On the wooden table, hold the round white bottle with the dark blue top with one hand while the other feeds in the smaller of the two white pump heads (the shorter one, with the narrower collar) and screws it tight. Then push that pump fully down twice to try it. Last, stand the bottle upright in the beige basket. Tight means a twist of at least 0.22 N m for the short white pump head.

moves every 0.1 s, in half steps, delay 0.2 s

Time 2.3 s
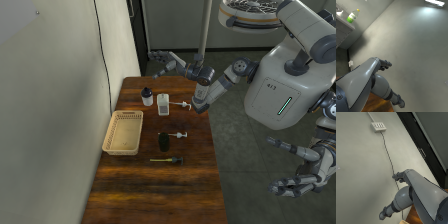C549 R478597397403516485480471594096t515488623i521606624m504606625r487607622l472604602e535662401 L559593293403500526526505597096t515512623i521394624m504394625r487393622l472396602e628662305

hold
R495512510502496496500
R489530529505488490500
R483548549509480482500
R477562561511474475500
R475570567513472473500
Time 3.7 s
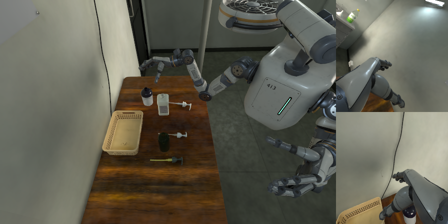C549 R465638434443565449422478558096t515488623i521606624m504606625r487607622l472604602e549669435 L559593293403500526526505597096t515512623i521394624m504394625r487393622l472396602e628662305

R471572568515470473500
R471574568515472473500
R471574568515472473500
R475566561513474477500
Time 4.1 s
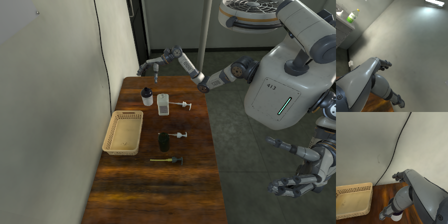C549 R460655449470579446408490537096t515488623i521606624m504606625r487607622l472604602e547662447 L559593293403500526526505597096t515512623i521394624m504394625r487393622l472396602e628662305

R479556551511480481500
R486536531507488488500
R495516512
hold
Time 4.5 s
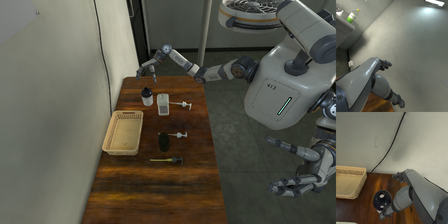C549 R457665458487584448403500524096t515488623i521606624m504606625r487607622l472604602e542652453 L559593293403500526525505597096t515512623i521394624m504394625r487393622l472396602e628662305

R500500500
hold
R500510492
R499528482
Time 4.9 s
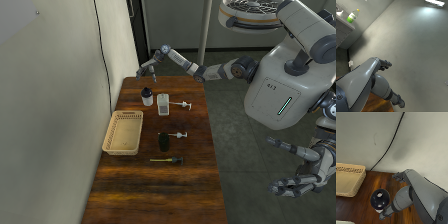C549 R457665458487585449403500524096t515488623i521606624m504606625r487607622l472604602e542652453 L559593293403500525525505597096t515512623i521394624m504394625r487393622l472396602e628662305

R499546472
R500556466
R498554466
R497544472
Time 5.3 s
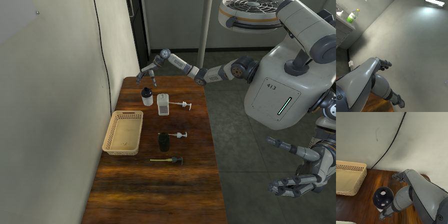C549 R457674453487585449403500524096t515488623i521606624m504606625r487607622l472604602e544657450 L559593293403500525525505597096t515512623i521394624m504394625r487393622l472396602e627662305

R495534480
R495526484
R497516490
R500506496
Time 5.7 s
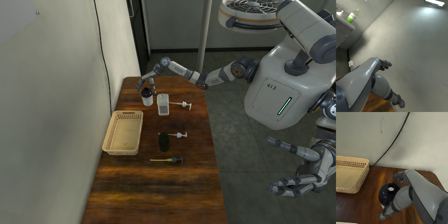C549 R456682448487585449403500524096t515488623i521606624m504606625r487607622l472604602e546661447 L559593293403500525525505597096t515512623i521394624m504394625r487393622l472396602e628662305

hold
Rt500501500i500499500m500499500r500499500l500499500
Rt500505501i500495501m500495500r500495500l500497502
Ri500493501
Rt500508501i500493501m500495500r500495500
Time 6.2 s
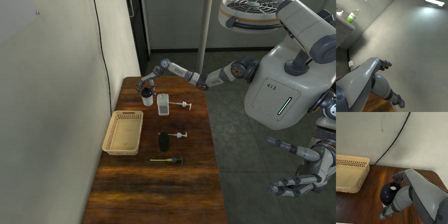C549 R456682447487585449403500524096t515491624i521602625m504603625r488603622l472603603e546661446 L559593293403500525525505597096t515512623i521394624m504394625r487393622l472396602e628662305

Rt500507500i500495500m500495500r500495500l500497501
Ri500495500m500495500r500495500l500496502
Rt500505500i500496500m500495500r500495500l500499501
Rt500506500i500495500m500495500r500495500l500501500
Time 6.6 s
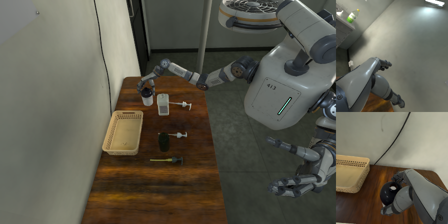C549 R456682447487585449403500524082t515499624i521595625m504598625r488598622l472599605e546661446 L559593293403500525525505597096t515512623i521394624m504394625r487393622l472396602e628662305

Rt500507500i500495500m500495500r500495500l501498501
Rt500506500i500496500m500495500r500495500l501496502
Rt500506500i500495500m500495500r500495500
Ri500498500m500499500r500494500l500492503
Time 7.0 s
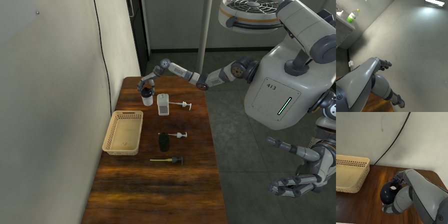C549 R456682447487585449403500524070t515505624i521589625m504592625r488590622l473596606e546661446 L559593293403500525525505597096t515512623i521394624m504394625r487393622l472396602e628662305

Rt500514500i500494500m500497500r500496500l500492503
Rt501523499i500490500m500495500
Rt501525498i500488500m500493500r500497500
Ri499487500m500492500l500498500
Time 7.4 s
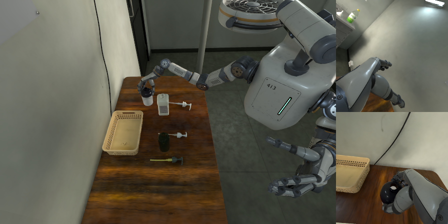C549 R456682447487585449403500524068t515507624i521588625m504592625r488587622l473589609e546661446 L559593293403500525525505597096t515512623i521394624m504394625r487393622l472396602e628662305

Rm500491499r500496500
hold
hold
L500498500
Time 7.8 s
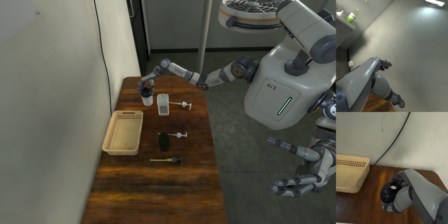C549 R456682447487585449403500524067t516508625i521588625m503591625r487587622l473586609e546661446 L559593293403500525525505597096t515512623i521394624m504394625r487393622l472396602e628662305

R500492500e500490502 L500492500e500492500
R500478500e500476502 L500478500e502478502
R500462500e498462500 L500464500e500464502
R500452500e498456500 L500454500e498454496
R500446500t499523497e498454502 L500446500e494448492
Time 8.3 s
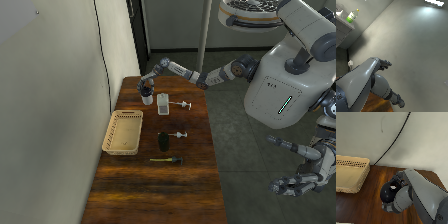C549 R456679447487585449403500524067t516508625i521588625m503591625r487587622l473586609e546656446 L559589293403500526525505597096t515512623i521394624m504394625r487393622l472396602e627657305

R500450500e498454502 L500450500e496450494
R500456500e498456502 L500456500e500456500
R500458500e498456500 L500458500e500458500
R500458500e498458500 L500460500e500460502
